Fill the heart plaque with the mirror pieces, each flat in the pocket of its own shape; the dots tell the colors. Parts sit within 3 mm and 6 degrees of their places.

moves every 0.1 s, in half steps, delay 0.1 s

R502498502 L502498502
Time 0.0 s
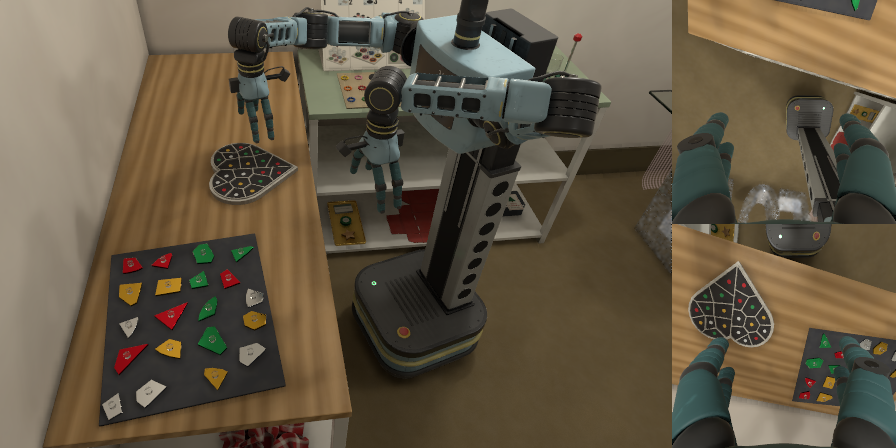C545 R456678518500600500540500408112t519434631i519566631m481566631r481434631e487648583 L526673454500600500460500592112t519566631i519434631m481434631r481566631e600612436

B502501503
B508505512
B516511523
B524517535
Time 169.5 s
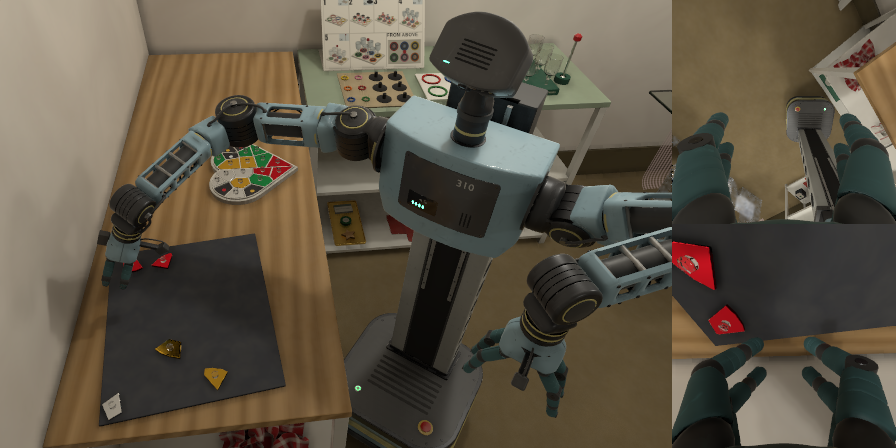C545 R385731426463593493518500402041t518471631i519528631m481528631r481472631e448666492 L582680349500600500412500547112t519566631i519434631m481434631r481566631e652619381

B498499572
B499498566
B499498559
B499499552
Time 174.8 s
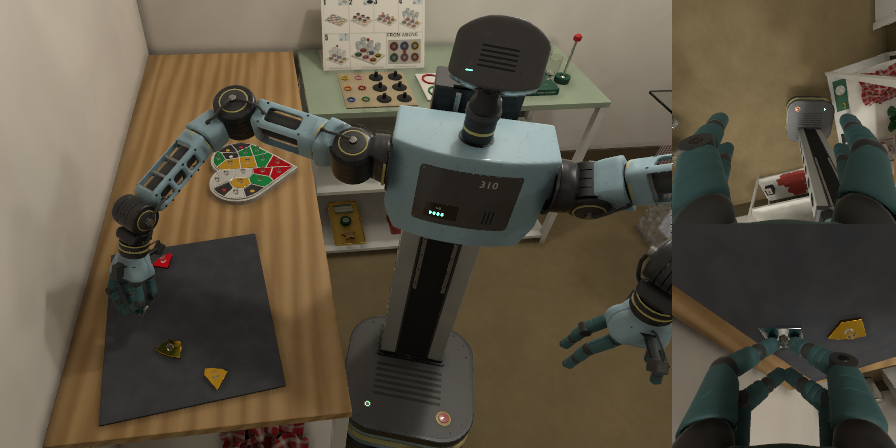C545 R397731419485593466593501462008t518487631i519512631m481506628r481495628e451655490 L617680358500600500402500518112t519566631i519434631m481434631r481566631e675619409

R509498673500436498500e550512581
R509498673500436498500e546522569
R509500673500436498500
R511500673500438498500
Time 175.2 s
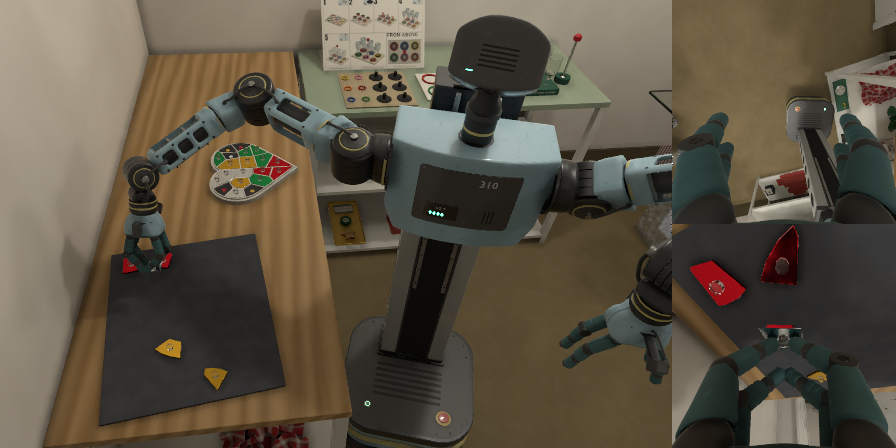C545 R398731448499593463600501499008t518487631i519512631m481506628r481495628e460655505 L617680358500600500402500518112t519566631i519434631m481434631r481566631e674619409

R511500673500438498500
R509500671500440500500e515520517
R509498663500442500500e504522506
R509500639502450500500e494520498
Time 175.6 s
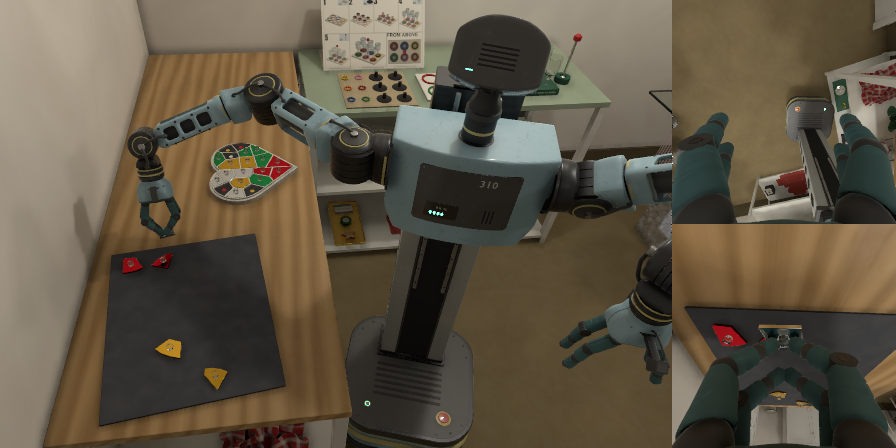C545 R400731481514592465592501538008t518487631i519512631m481506628r481495628e465659511 L617680358500600500402500518112t519566631i519434631m481434631r481566631e674619409

R506498610502460500500
R504498572502474500500
R504498540502484500500
R503498518
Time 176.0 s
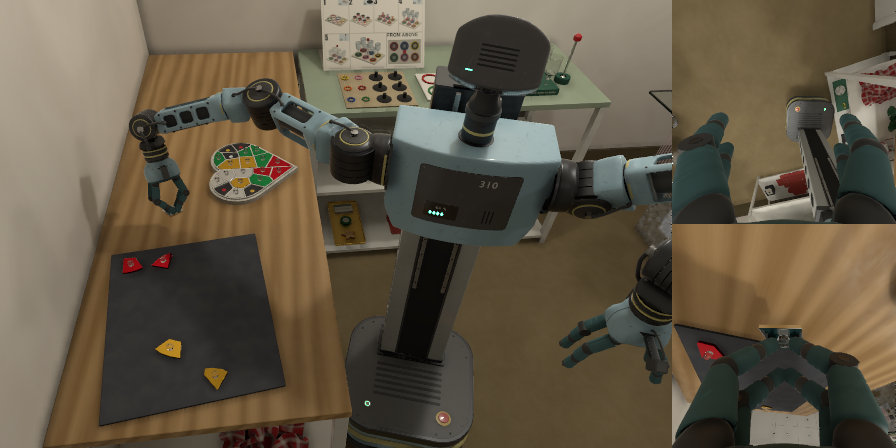C545 R401731495520593468584501554008t518487631i519512631m481506628r481495628e464661510 L617680359500600500402500518112t519566631i519434631m481434631r481566631e674619409

Rt501508497i499486494m500494497r500506497
R502498504t501505498i499491496m500499499r500501499
Ri499491496
Rt500505498i499491496
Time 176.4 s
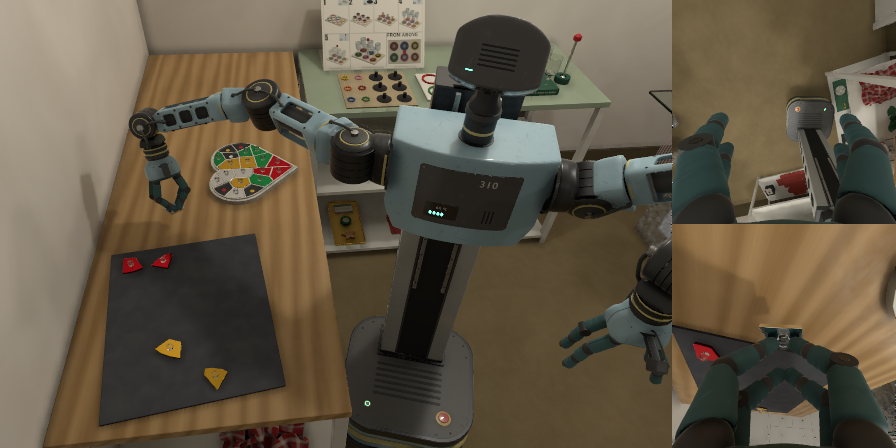C545 R401731497521593469583500556009t519487631i519512631m481507629r481494629e464661509 L617680358500600500402500518112t519566631i519434631m481434631r481566631e674619409

Ri499490496
B500500496
B499499485
B497498469
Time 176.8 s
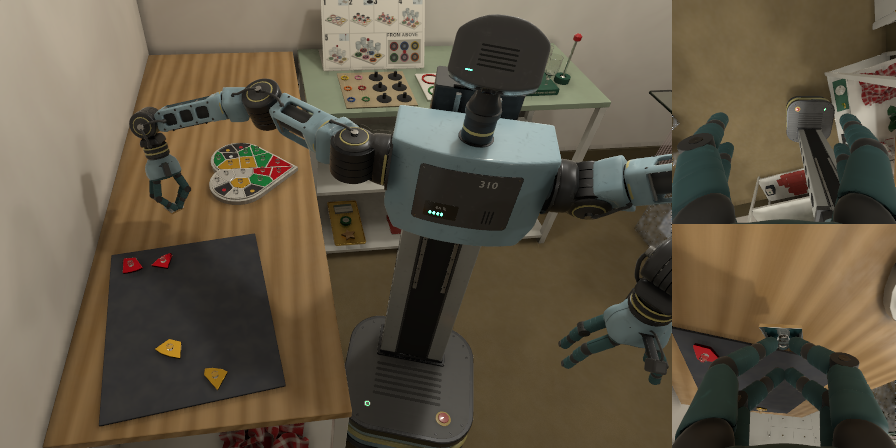C545 R402731500520593469584500555010t519487631i519512631m481507628r481494629e464661512 L615680358500600500402500520112t519566631i519434631m481434631r481566631e673619407

B496498454
B495497443
B494497435
B494497432
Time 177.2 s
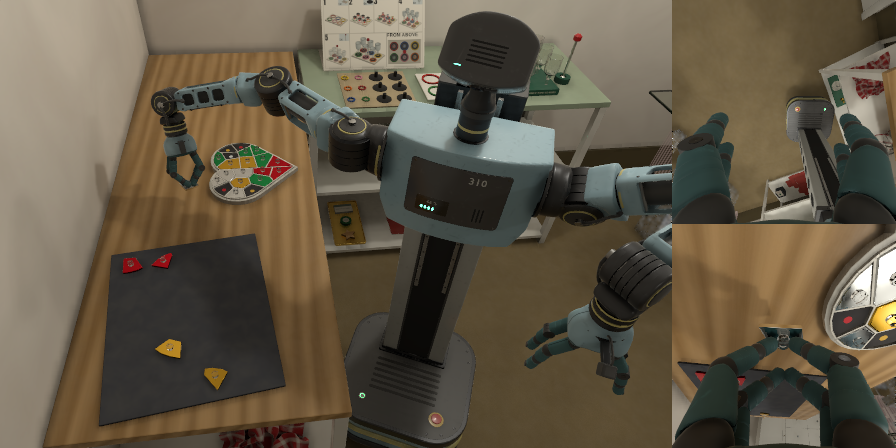C545 R408731530515593466592500540010t519487631i519512631m481507628r481494629e472661532 L595680355500600500407500536112t519566631i519434631m481434631r481566631e661619394

B495497433
B495497438
B495497447
B496498460
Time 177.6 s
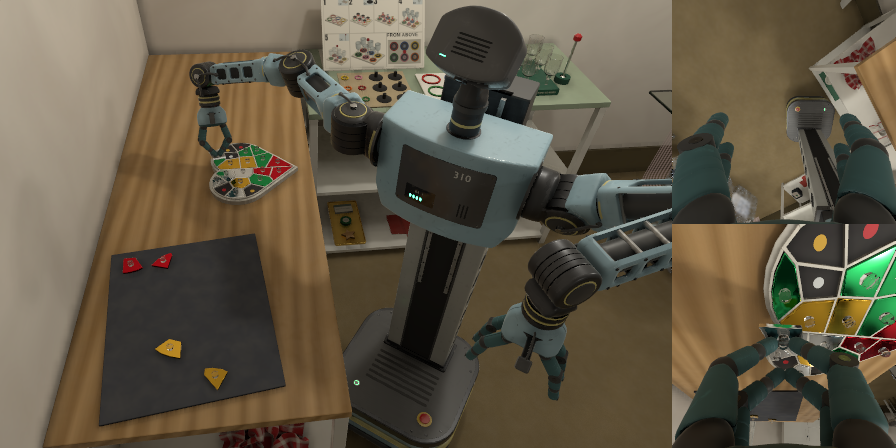C545 R422731563508593463598500522010t519487631i519512631m481507628r481494629e485661552 L573680356500600500415500553112t519566631i519434631m481434631r481566631e645619382

B498499476
R502498498
hold
hold
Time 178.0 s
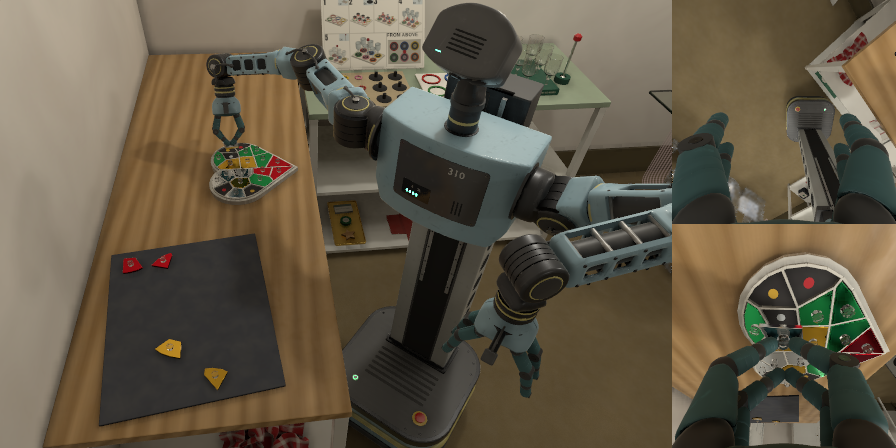C545 R426731570506593463598500518010t519487631i519512631m481507628r481494629e489661557 L568680357500600500417500556112t519566631i519434631m481434631r481566631e641619380

hold
hold
R502510500
R500522498
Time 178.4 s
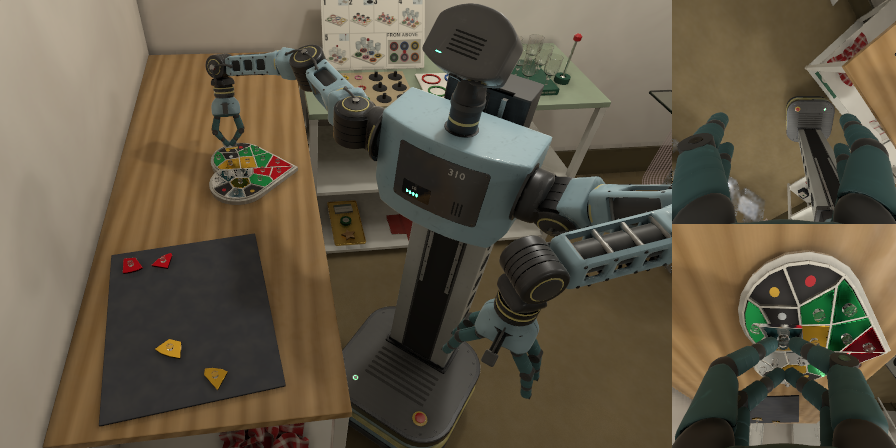C545 R426731570507593463598500518010t519487631i519512631m481507628r481494629e488661557 L568680357500600500417500556112t519566631i519434631m481434631r481566631e641619380

R500532496
R498532498
R500524498
R502516500
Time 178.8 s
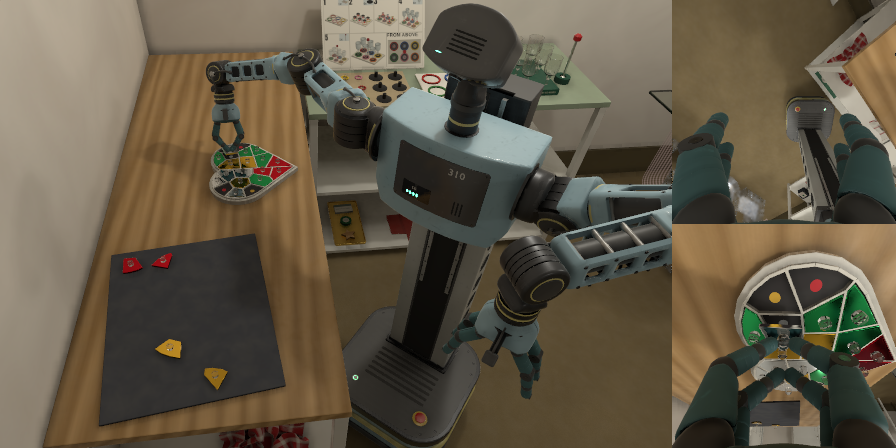C545 R425736570507593463598500518010t519487631i519512631m481507628r481494629e487664556 L568680357500600500417500556112t519566631i519434631m481434631r481566631e641619380

hold
hold
R502498500
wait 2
R502502500500498500500
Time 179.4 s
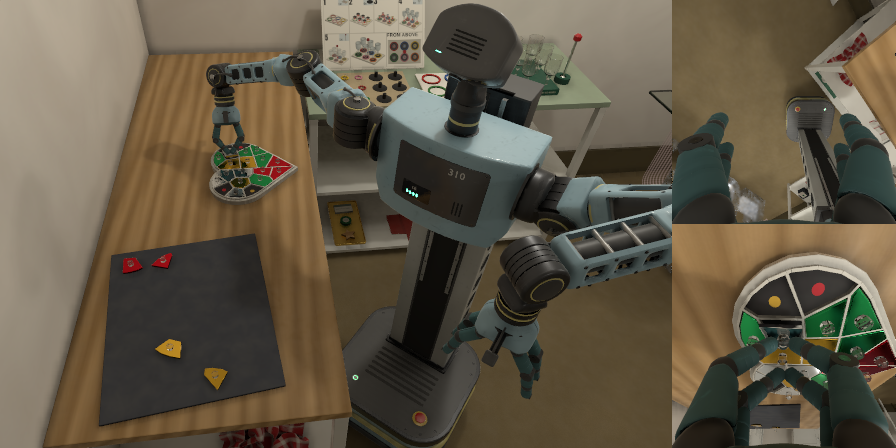C545 R425738570507593463598500518010t519487631i519512631m481507628r481494629e486665556 L568680357500600500417500556112t519566631i519434631m481434631r481566631e641619380

R502506500500496500500
R502510500500496500500
R502512500
R502512500
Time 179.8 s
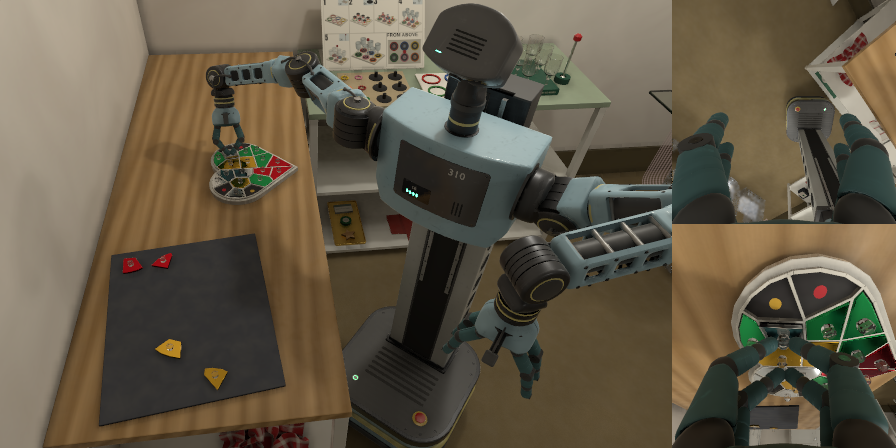C545 R425739570508593463598500520010t519487631i519512631m481507628r481494629e486665555 L568680357500600500417500556112t519566631i519434631m481434631r481566631e641619380

R502510500
R502506500
hold
Rt500507498i501489496m500495499r500504499
